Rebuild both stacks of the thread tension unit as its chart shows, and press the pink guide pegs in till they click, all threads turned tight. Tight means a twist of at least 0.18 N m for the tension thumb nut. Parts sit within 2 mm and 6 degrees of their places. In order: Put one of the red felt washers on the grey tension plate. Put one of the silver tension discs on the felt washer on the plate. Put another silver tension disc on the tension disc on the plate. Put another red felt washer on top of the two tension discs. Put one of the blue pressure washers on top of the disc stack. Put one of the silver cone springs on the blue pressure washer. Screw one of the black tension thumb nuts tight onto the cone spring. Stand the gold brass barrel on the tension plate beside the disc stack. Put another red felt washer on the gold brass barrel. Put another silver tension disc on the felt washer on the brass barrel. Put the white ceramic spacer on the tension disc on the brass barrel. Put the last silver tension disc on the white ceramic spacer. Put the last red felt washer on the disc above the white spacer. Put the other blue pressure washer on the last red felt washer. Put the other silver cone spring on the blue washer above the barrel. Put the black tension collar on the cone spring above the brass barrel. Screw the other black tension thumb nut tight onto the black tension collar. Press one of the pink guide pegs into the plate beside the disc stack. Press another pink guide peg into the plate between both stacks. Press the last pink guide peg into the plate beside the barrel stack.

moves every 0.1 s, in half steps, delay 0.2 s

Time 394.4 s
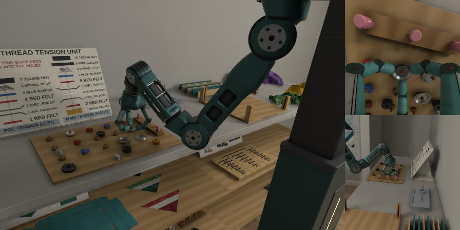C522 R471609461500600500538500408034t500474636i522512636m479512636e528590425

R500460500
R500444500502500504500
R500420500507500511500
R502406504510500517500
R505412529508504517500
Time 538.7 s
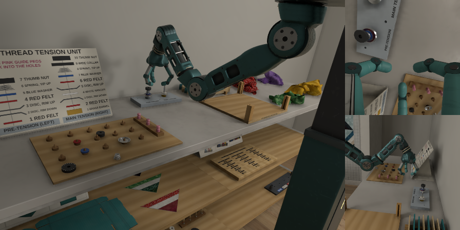C522 R488582521499600501541501409047t500468636i527516636m473516636e534567475

R475500391499484498500
R477500390499482498500
R475500391497480499500
R475500391497480499500
R476502393499480498500
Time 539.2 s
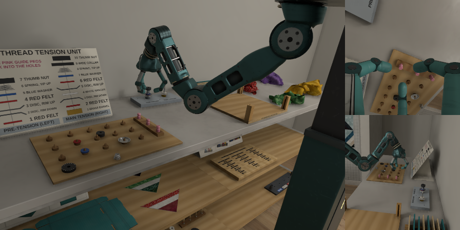C522 R481582492500600501555501416047t500468636i527516636m473516636e531574459

R476502393500480500500
R476500393498480501500
R475498391498480501500
R475500391499478498500
R476504393499478498500
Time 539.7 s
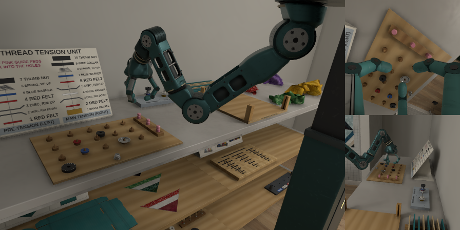C522 R475582463500600500569501428047t500468636i527516636m473516636e528576444

R477514399498480501500
R483544424498486501500
R490576452500492500500
R495580480500496500500
R500562496498498501500
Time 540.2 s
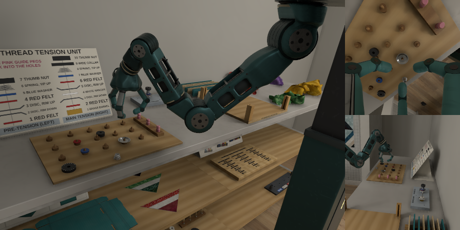C522 R469589439500600500580500440047t500468636i527516636m473516636e528578430

R501534502
hold
hold
hold
R500514500
R499530498
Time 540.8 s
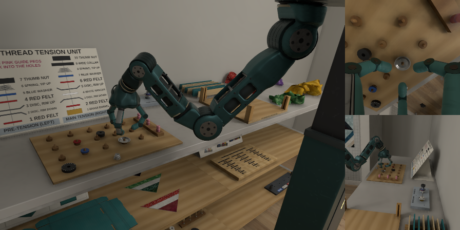C522 R469600437500600500581500441047t500468636i527516636m473516636e535583429

R499540498
R500538500
R500530500
R500518500
hold
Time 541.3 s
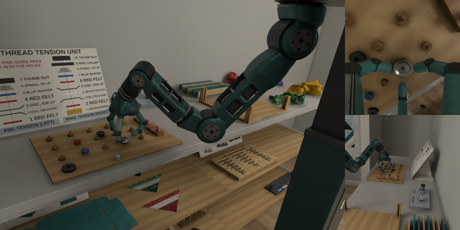C522 R469607437500600500581500441047t500468636i527516636m473516636e538586429

hold
R500500500
Rt500504500i496498500m504498500
hold
Ri496498500m504498500
Rt500505500i496498500m504498500
